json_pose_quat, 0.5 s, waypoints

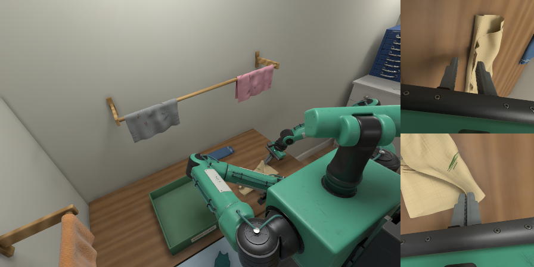R 537 -233 809, 24 43 -87, 96 0 27, 2. L 388 -51 826, 63 -1 -78, 78 0 63, 29. Base. Camera -105 431 1730, 74 -30 -60, -46 -88 -13
{"right": {"position": [0.537, -0.233, 0.809], "rotation": [0.061, -0.664, -0.703, -0.248], "gripper": 0.002}, "left": {"position": [0.388, -0.051, 0.826], "rotation": [0.239, 0.666, 0.667, 0.233], "gripper": 0.029}, "base": [0.000, 0.000, 0.000]}

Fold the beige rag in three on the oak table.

{"right": {"position": [0.537, -0.233, 0.810], "rotation": [0.060, -0.662, -0.705, -0.248], "gripper": 0.003}, "left": {"position": [0.405, -0.051, 0.831], "rotation": [0.274, 0.653, 0.654, 0.267], "gripper": 0.022}}
